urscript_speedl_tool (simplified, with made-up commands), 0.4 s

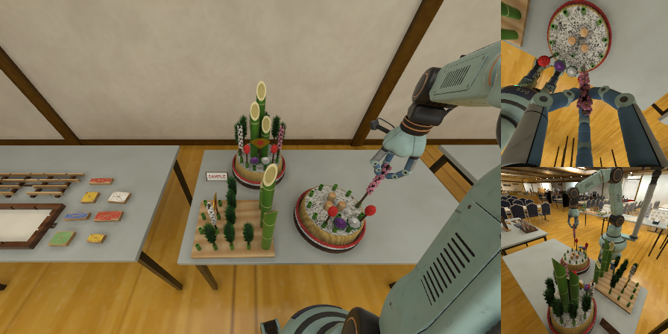R 407 428 380, 3 100 -4, 100 -3 -1, 16, tips 0 -16 146, 14 8 146, -14 8 146. Base. Camera 817, 0 73 68, 100 0 0

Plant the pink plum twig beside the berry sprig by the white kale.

speedl(in_tool([-0.008, 0.096, 0.102, 0.00, 0.00, 0.00]), a=5)
rq_move(252)
set_thumb([0.000, 0.000, 0.000])
set_index([0.000, 0.000, 0.000])
set_middle([0.000, 0.000, 0.000])
set_base([0.000, 0.000, 0.000])
